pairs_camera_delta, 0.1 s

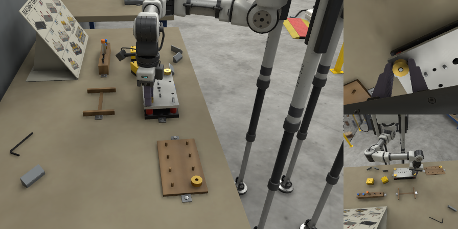R -71 -50 997, -1 81 58, 11 -58 81, 27. Base. Camera 608, 2 -81 -58

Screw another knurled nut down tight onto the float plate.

position x=+0 y=+0 z=+0 rotation rx=-0.5 ry=+22.8 rz=+16.3 grip=-27 | base forward=+0 left=+0 turn_left=+0.0
